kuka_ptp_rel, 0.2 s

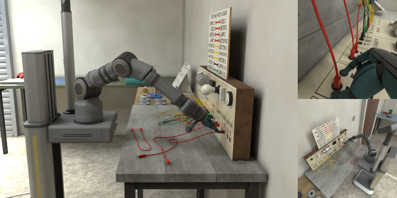R joints 41 56 24 77 -121 -45 0, 643 -102 90, 78 -1 -62, 1 100 0, 28, tips 13 12 104, 13 67 106, 5 36 62. Torso joints 563. Base. Camera 327 -1383 499, 1 98 -21, 100 -1 0

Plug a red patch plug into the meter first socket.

PTP_REL {A1 7.46, A2 -6.37, A3 1.97, A4 10.75, A5 1.40, A6 -1.33, A7 -5.18}
GRIP(27.8)
